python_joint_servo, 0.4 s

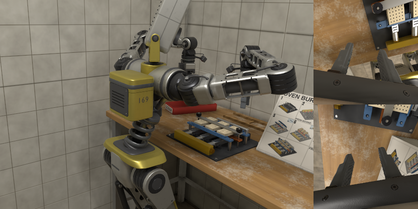R joints 124 64 -103 124 -68 96 127, 336 -244 231, 0 0 -100, 92 39 0, 46. L joints 117 39 -95 120 -66 90 -130, 338 113 231, 0 0 -100, -50 -87 0, 46. Torso joints 424. Base. Camera -728 -1010 602, 59 75 -29, 79 -61 3
right.servo_j([2.160, 1.112, -1.801, 2.164, -1.188, 1.683, 2.209])
right.gripper.move(0.046)
left.servo_j([2.038, 0.681, -1.660, 2.087, -1.154, 1.572, -2.275])
left.gripper.move(0.046)
torso.move(0.424)
base.move(0.000, 0.000, 0.000)

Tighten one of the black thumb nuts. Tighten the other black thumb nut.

finish()
